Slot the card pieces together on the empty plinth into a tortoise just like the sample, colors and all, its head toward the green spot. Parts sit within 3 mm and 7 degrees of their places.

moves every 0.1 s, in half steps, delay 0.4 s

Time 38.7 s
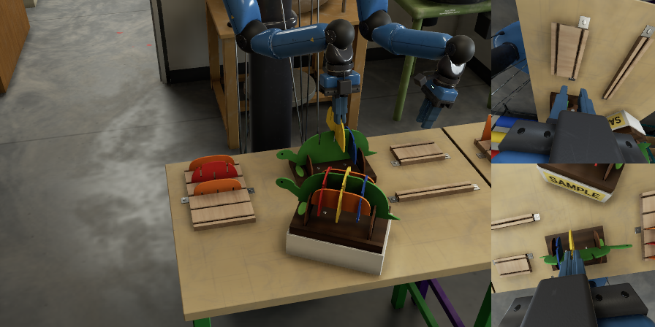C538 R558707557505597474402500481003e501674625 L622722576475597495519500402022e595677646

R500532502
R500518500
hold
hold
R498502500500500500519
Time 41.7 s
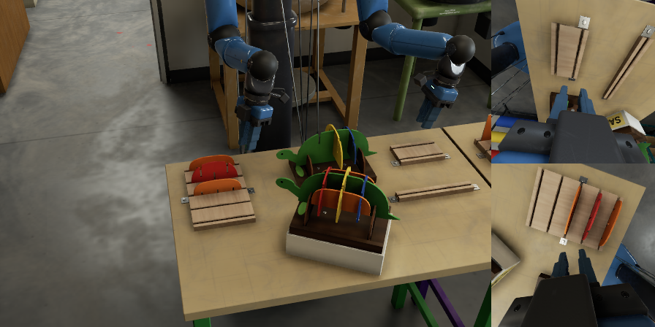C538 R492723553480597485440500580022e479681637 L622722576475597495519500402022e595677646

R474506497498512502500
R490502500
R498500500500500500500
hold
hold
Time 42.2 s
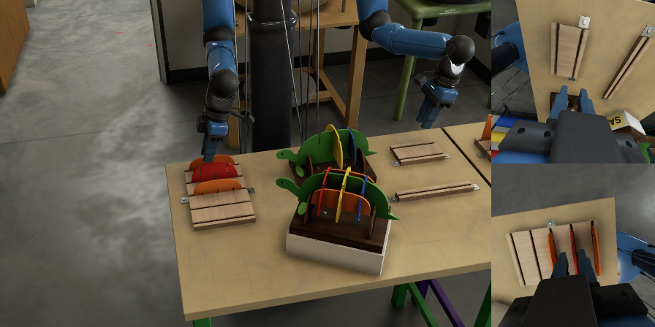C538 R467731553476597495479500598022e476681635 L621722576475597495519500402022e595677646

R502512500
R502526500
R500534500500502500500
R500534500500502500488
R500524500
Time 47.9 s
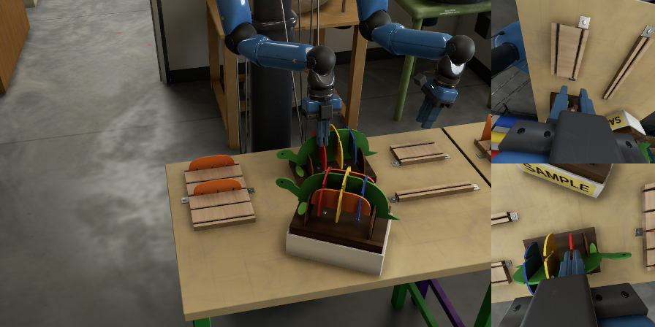C538 R548723555505597475402500481005e493678629 L621722576475597495519500402022e595677646

R500476500
R496458499500498500500
R490444498500492500500
R472452495504480501500
R449470491506466501500
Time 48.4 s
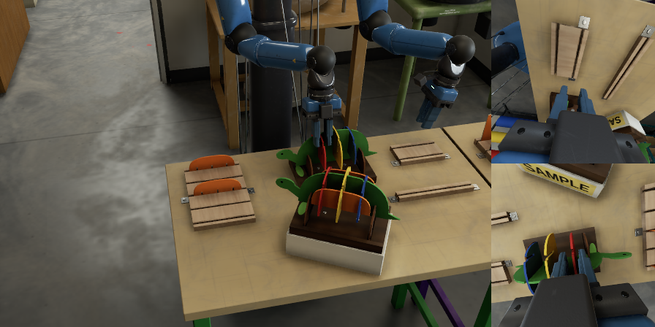C538 R548722555505597475402500481022e493678629 L622722576475597495519500402022e595677646

R425500486508450503500
R406528482511436506500
R396544481511430508500
R392550480508428510500
R390550480506426511500
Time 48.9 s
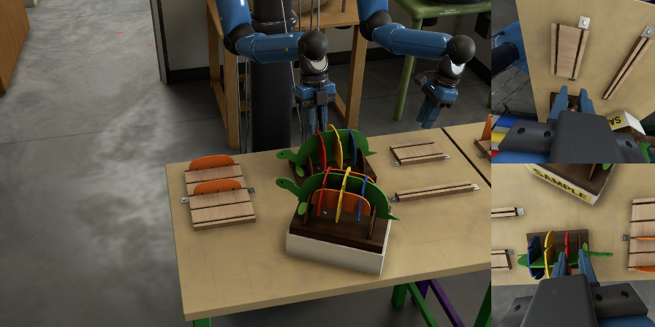C538 R542711554509597478406501466022e491678628 L622722576475597495519500402022e595677646

R390550480506426511500
R390550480504426513500
R392548478502426513500
R400542479502434513500
R416536482500446510500
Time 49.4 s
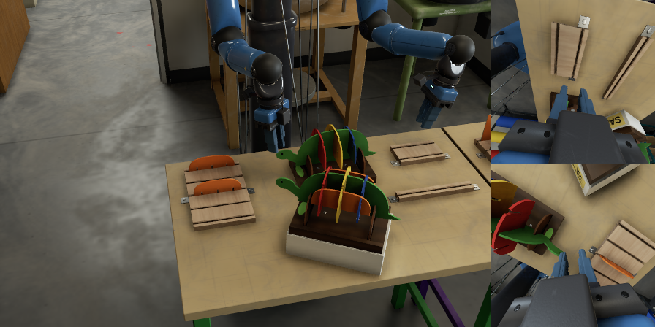C538 R513722548511599493447500415022e482678627 L621722576475597495519500402022e595677646

R442524485499462508500
R467514492499476506500
R484506497497488504500
hold
R500498500500500502500
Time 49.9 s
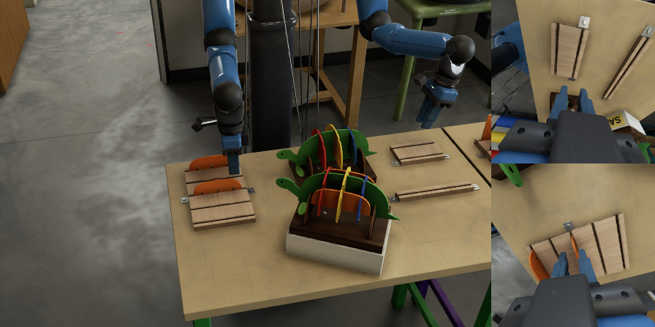C538 R485735542503600501508500400022e477677622 L621722576475597495519500402022e595677646

hold
R500502498
R500514498
R500524498
R502532500
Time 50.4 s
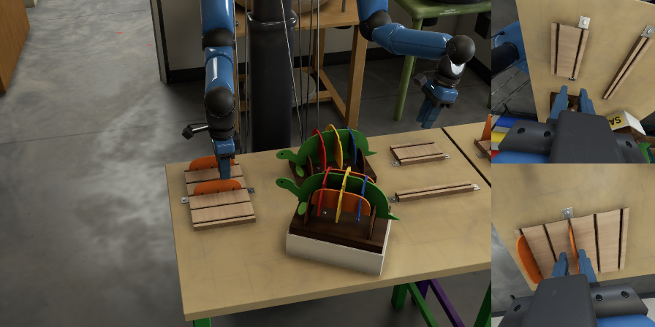C538 R481737541501600500519500402022e476677621 L622722576475597495519500402022e595677646

R500532500500500500488
R500524500
R500514500500500500478
hold
hold
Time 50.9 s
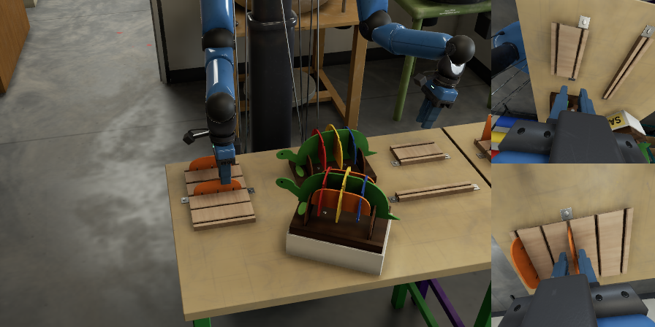C538 R481742541500600500519500402022e476677620 L622722576475597495519500402022e595677646

hold
hold
R500490500
R500476500
R504456501
R510434502498500500500
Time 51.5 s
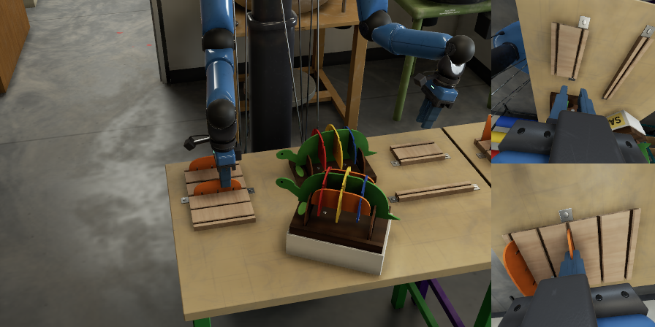C538 R481745541500600500519500402003e476677620 L622722576475597495519500402022e595677646

R529414505
R553406510498500498500
R579412511496500497500
R601426515496500497500
R615446517496500497500
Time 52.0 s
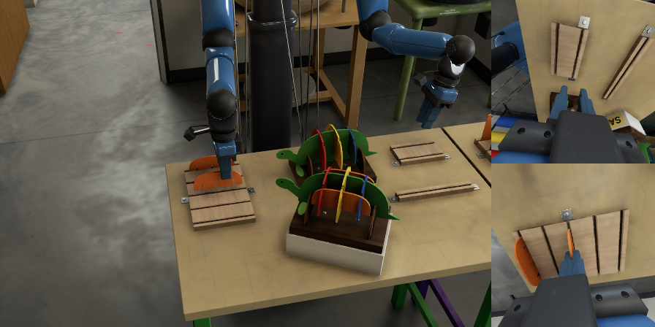C538 R482736541500600499519499402003e476677621 L621722576475597495519500402022e595677646

R619464518
R621474518
R621478518
R618480520
R620480520502500498500
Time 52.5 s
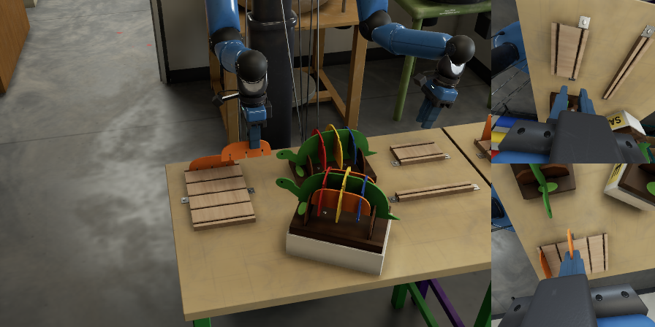C538 R504714544502600495519495402003e483677621 L622722576475597495519500402022e595677646

R620480520506500501500
R616484520506500501500
R603490517506500501500
R585498516506500501500
R559504511506498501500
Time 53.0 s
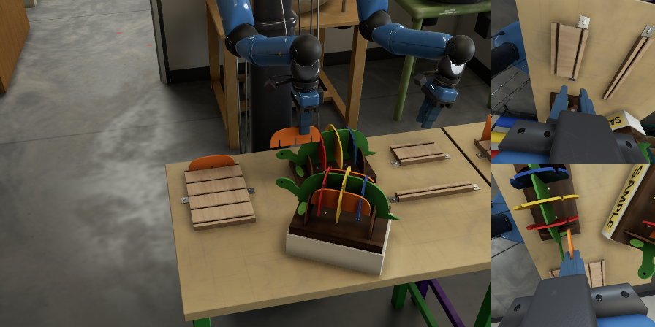C538 R537708550502600496519496402003e495673617 L621722576475597495519500402022e595677646

R533506506
R514504503
hold
hold
hold
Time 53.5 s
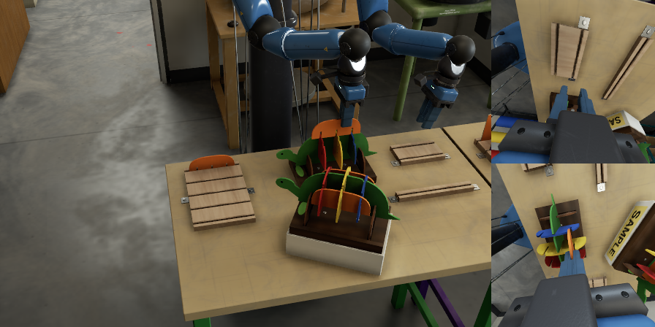C538 R563706555499600502519502402003e510665611 L622722576475597495519500402022e595677646

R500514500
R500528500
R500532502
R500530502
R500530500
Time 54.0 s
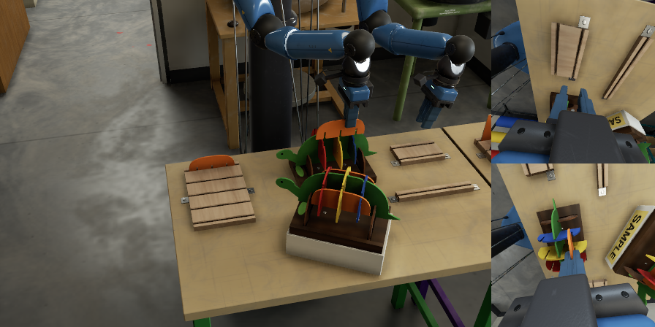C538 R565707555500600502519502402003e511664611 L621722576475597495519500402022e595677646

R498530498502500500500
R498528498504502501500
R500528498
R500528500502500500500
R500528502
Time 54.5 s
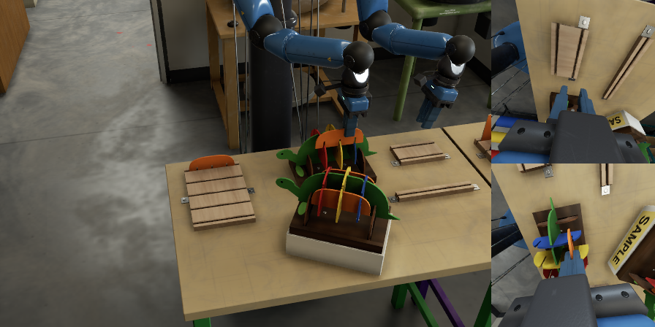C538 R565715555500600502519502402003e511665612 L622722576475597495519500402022e595677646

R500528502
R500526502
R500514500
hold
R498502502
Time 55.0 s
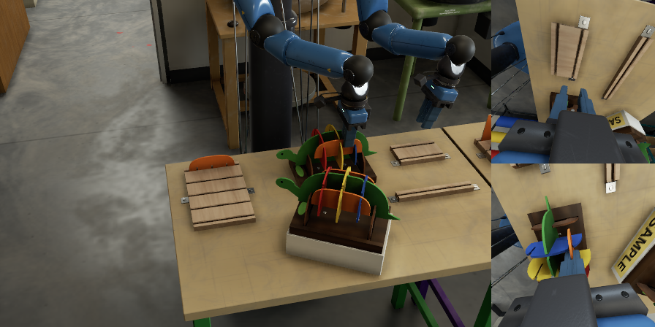C538 R565724555499600505519505402003e511664610 L622722576475597495519500402022e595677646

hold
R500502502500500500519
hold
hold
hold
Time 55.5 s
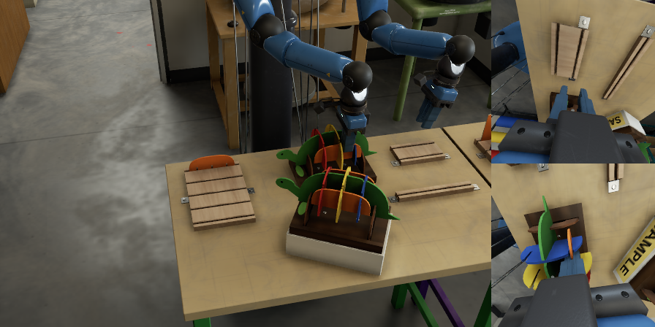C538 R565727555499600505519505402003e511664610 L622722576475597495519500402022e595677646

R500500500
hold
R500496500
R500488500
R498478500
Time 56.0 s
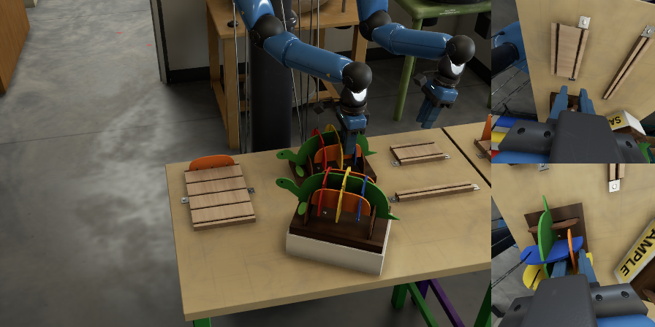C538 R565727555499600505519505402022e511665611 L622722576475597495519500402022e595677646

R500458500
R498442500
R489442502
R475452505
R450474509500500498500
R424498512
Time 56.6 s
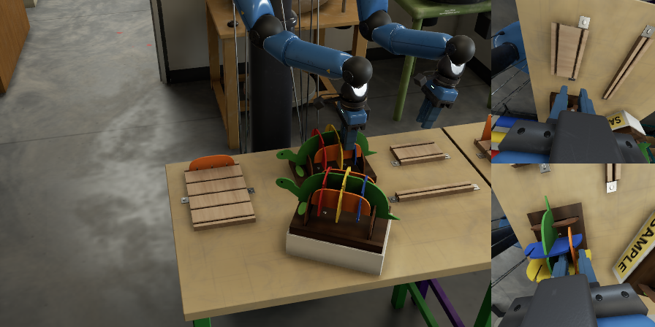C538 R565722555499600505519505402022e511665611 L622722576475597495519500402022e595677646

R401514516498500498500
R389522518499500496500
R385526519
R383526519500500498500
R383526519498500498500
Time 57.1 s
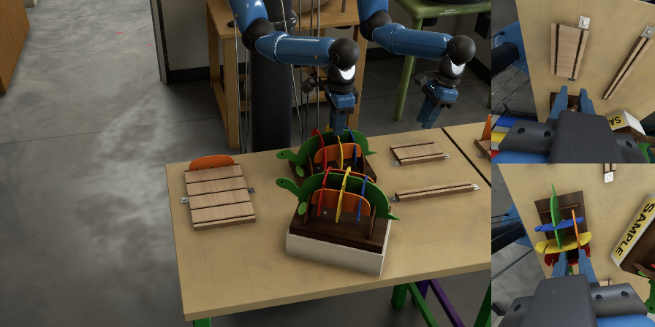C538 R554712556500600504519504402022e504669614 L622722576475597495519500402022e595677646

R384526521498500498500
R385526519498500498500
R383528519498500498500
R383532519498500498500
R385538517498500498500
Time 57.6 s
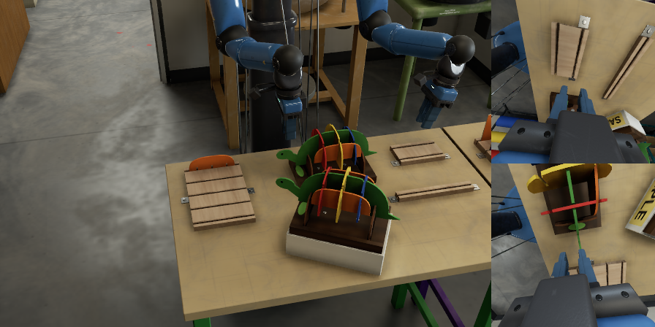C538 R522719561505600503519502402022e485679629 L621722576475597495519500402022e595677646

R399546516
R416548513500500500500
R439540509
R464530506498500500500
R483516503
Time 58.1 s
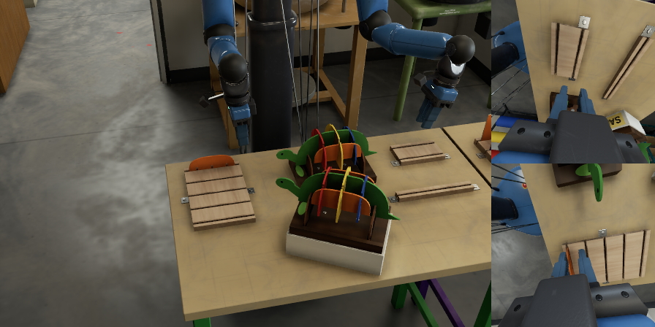C538 R490727566508600502519500402022e475682644 L621722576475597495519500402022e595677646

hold
R500500500
hold
R500502498
R502514498502500500500
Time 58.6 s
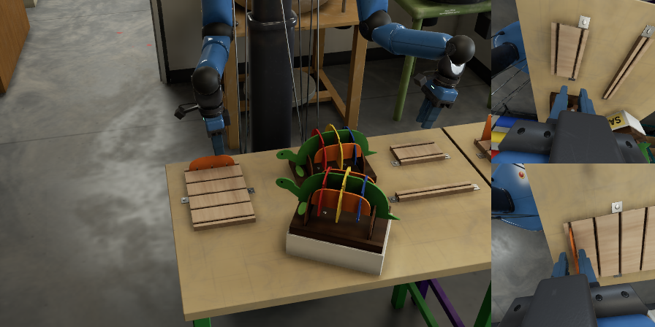C538 R475737569510600501519499402022e474682648 L622722576475597495519500402022e595677646

R502526498
R500532498
R500534500500500500488
R500526502
R500514502500500502478
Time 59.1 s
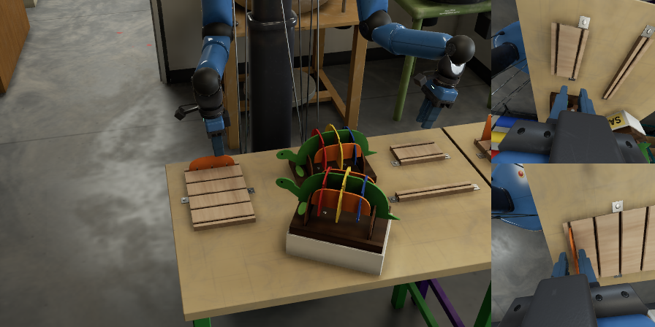C538 R476738569509600502519500402022e474682647 L622722576475597495519500402022e595677646

R500506500
R500502500
hold
R500498500
R500490500
